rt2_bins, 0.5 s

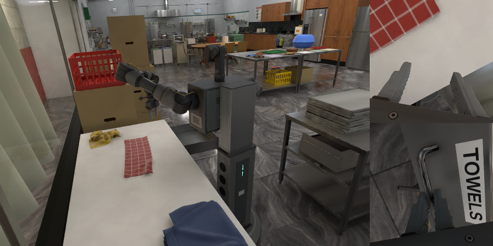R 447 -242 705, 16 80 -57, 11 56 82, 10. L 454 281 991, 0 0 -100, 53 -85 0, 59. Base. Camera -1026 860 1604, 80 -45 -40, -51 -86 -5

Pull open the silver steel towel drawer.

0 125 113 128 128 128 128 254 128 128 128 128 128 128 119 128 128 128
